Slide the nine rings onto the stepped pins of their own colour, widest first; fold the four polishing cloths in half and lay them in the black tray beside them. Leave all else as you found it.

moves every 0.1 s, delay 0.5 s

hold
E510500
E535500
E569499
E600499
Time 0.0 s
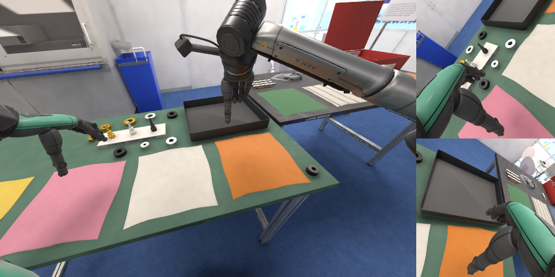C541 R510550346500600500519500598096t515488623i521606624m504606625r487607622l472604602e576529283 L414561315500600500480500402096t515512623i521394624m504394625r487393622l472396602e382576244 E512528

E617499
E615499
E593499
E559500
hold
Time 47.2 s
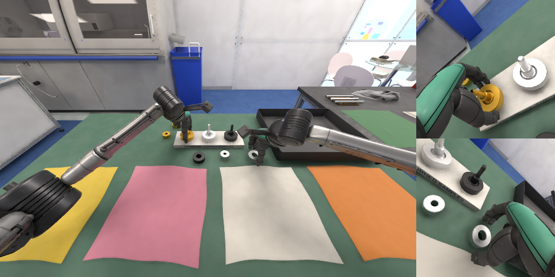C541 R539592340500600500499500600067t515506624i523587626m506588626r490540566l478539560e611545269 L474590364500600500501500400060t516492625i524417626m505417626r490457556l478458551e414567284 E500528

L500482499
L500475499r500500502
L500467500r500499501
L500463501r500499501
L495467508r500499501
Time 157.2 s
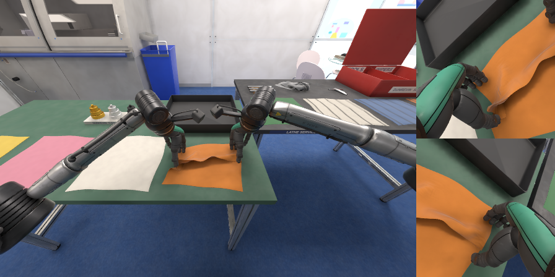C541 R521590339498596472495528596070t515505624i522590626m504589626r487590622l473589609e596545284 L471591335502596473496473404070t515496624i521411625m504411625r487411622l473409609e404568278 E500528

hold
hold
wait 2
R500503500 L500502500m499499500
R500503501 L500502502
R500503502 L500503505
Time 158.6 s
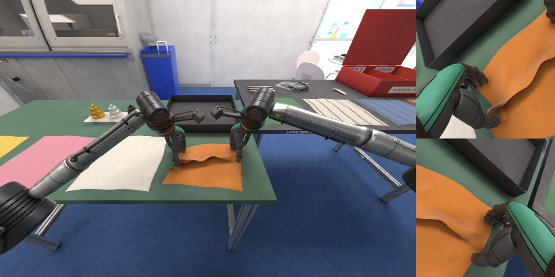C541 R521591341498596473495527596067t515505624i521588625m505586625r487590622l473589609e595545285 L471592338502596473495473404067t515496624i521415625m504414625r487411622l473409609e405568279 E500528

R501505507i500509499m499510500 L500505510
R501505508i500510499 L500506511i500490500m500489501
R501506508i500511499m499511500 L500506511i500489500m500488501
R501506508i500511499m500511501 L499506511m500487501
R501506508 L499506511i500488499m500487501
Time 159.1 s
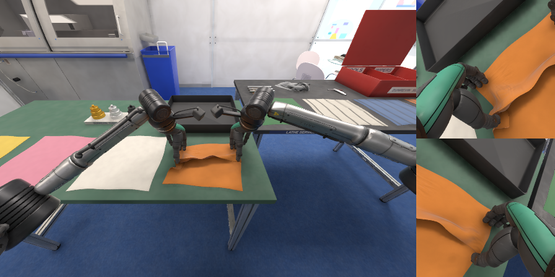C541 R521591343498596473495527596065t515505624i521584626m504585625r487590622l473589609e595546286 L471592341502596473495473404066t515496624i521415625m504415625r487411622l473409609e406567281 E500528

R501506508i501511499m500511501 L499507511i500488499
R501506508i501511499m500511501 L500507511i500488498m500488500
R501506509i501511499 L500507512m500487500
R501506509m500512501 L500507512i500488498
R501506509 L499507512
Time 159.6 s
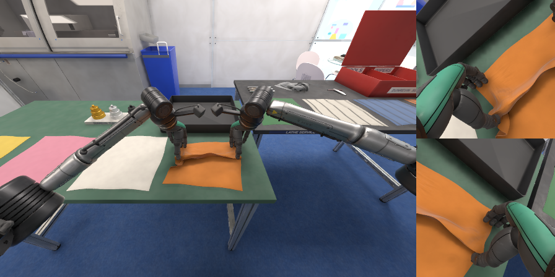C541 R521591346498596473495527596067t515505624i521586626m504587625r487590622l473589609e593546287 L471592345503596474495474404068t515496624i521413626m504413625r487411622l473409609e408567282 E500528

R501506509 L499507512m499487501
R501507509 L499507511
R501507509m500512500 L500507511i500492499
R502506508 L500507511
R502506507m499512500 L499507510i501495499
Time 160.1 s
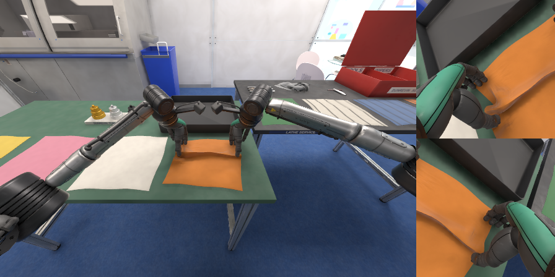C541 R522591348498596473495527596069t515505624i521589626m504588625r487590622l473589609e592545288 L471592349503597474495474404071t515496624i521409625m504411625r487411622l473409609e410566284 E500528

R501506507m499512500 L499507508
Ri500506498 Li501496499
Li500497500m499486500
Ri500505499 Li500498500
Ri500502500 Lm499485500
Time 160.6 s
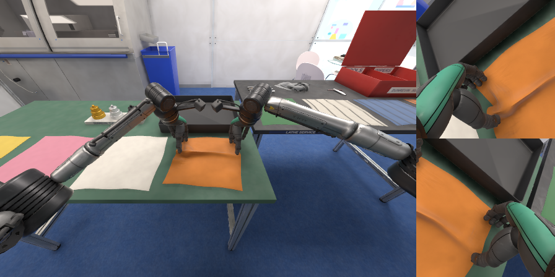C541 R522591351498596473495527596071t515505624i521591625m505589625r487590622l473590609e591545288 L471592353502597474495474404072t515496624i521407625m504411625r487411622l473409609e412565285 E500528

Ri500500501 Li500499500
Ri500499500
Ri500498501m499511501 Li500500501
Ri500497501
Ri500497501 L500507504m500485499
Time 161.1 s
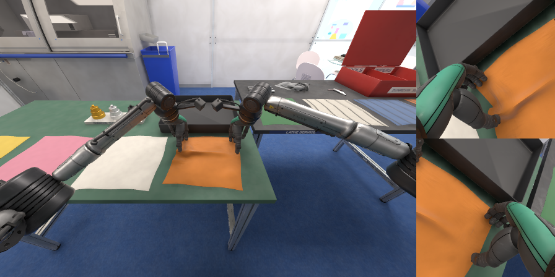C541 R522591351498596473495526596073t515505624i521594625m504590625r487590622l473590609e591545288 L471592354502597474496474403071t515496624i521408625m504412625r487411622l473409609e412565285 E500528

Ri500496500 L500506505i499500500m500486500
Ri500496500m499510500 L500506506
Ri500495500 L500506507i500499499m500488500
Ri500498500 L500506508
L500506508
Ri500501500m499510501 L501505508
L501505508
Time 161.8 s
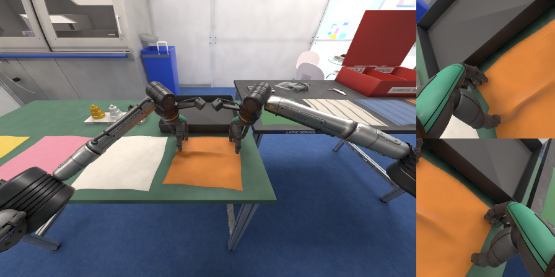C541 R522591351498596474495526596071t515505624i521591625m504590625r487590622l473590609e591545288 L471592354502597474496474403071t515496624i521411626m504409625r487411622l473409609e412565286 E500528

L501506508m500487501
L500505507m500487501
L500505506
hold
hold
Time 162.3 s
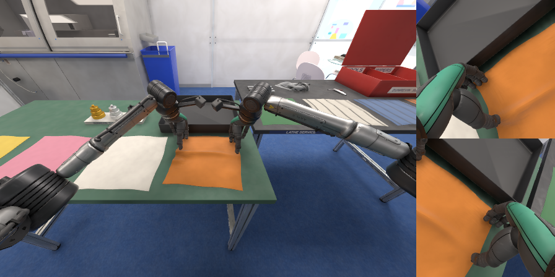C541 R522591351498596474495526596070t515505624i521589625m504590625r487590622l473590609e591545288 L471592357502596474496474404071t515496624i521411625m504410625r487411622l473409609e414564287 E500528

Lm500485500
Lm500484500
R501505502m500509501 L500504504
R501503501 L500502503
R501500501 L501498502m500484500
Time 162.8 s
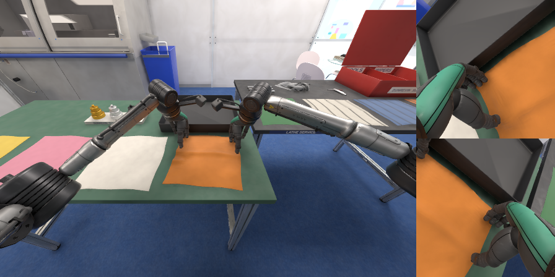C541 R522591351498596474495526596070t515505624i521589625m504590625r487590622l473590609e591545288 L472592358502596474496474404070t515496624i521411625m504412625r487411622l473409609e415563287 E500528

R501496501 L501493501i500501500
R501491499500500500500m499507500 L500489499
R500487495503501500500m499502500 L499485493502500499500m500497499
R499486491506502500500m500494499 L499486486506501499500m500507499
R499489486508504501500m501492499 L498491481509501498500m500512500
R499494483510504501500m501493499 L498496479510501498500m500512500
R499498482511504501500 L497498479510500498500
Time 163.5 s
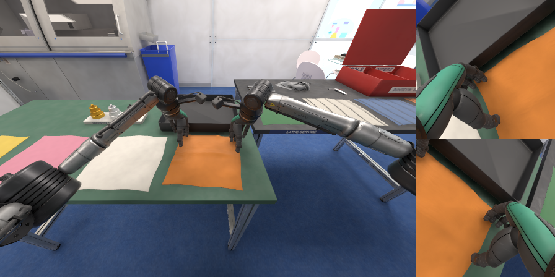C541 R522588350498596473495527596074t515505624i521589625m504598626r487590622l473590609e591544287 L471589357502596473496473404077t515496624i521410625m504397626r487411622l473409609e415562287 E500528

R499499483510504501500 L497499480509500498500
R499499485508504501500 L498499483508501498500
R499500488506503501500 L499499486506501499500
R499500492504502500500 L499500490504500499500
R500500496502501500500 L500501494502500500500
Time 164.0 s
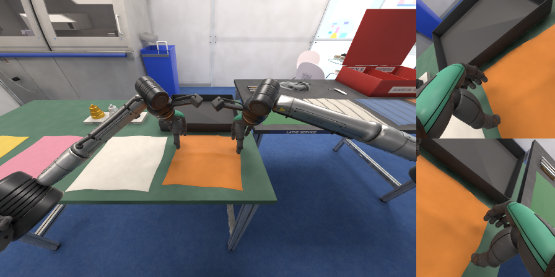C541 R522584344495599489501511599070t515505624i521589625m504590625r487590622l473591609e598543283 L471585349505599489494489401071t515496624i521411625m504409625r487411622l473409609e405566280 E500528

R500500498 L500500498
hold
L500500500
hold
hold
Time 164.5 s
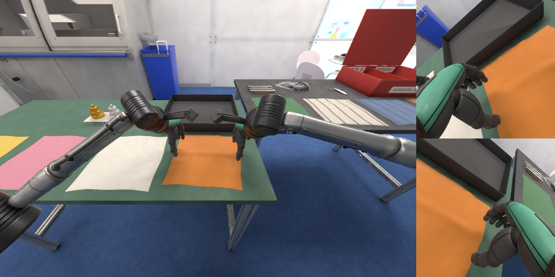C541 R521584339494600500506500600070t515505624i521589625m504590625r487590622l473591609e601544280 L470584342507600499494500400071t515496624i521411625m504410625r487411622l473409609e399568274 E500528

hold
R500501500
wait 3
Lm500501500
Lt500503501i499496501m500511497r500504499
Lt500508501i497490501m500531485r500520493l502513502
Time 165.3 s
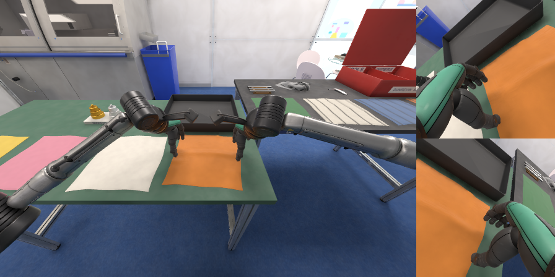C541 R521584338494600500506501600070t515505624i521589625m504590625r487590622l473591609e601544280 L470584342507600499494499400071t515496624i521411625m504410625r487411622l473409609e399568274 E500528

Lt500513499i495488499m501540467r501543474l505541494
Lt500513498i495489497m502534456r502544452l507553469
Lm502517466r500527453l505537451
Lr501507471l501513460
Lm501501493r501500490l499497481
Lm500500497r501500498l501499496
Lr500500498l501500498
